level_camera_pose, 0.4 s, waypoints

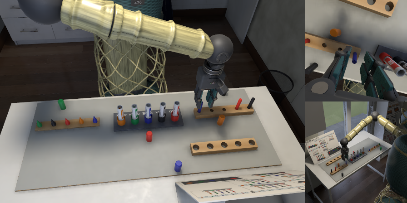R 205 667 585, 0 100 0, -99 0 -12, 32. Camera 781, 2 76 65, 100 -2 0
R551667396500600500401500488032

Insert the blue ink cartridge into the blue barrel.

R551672396
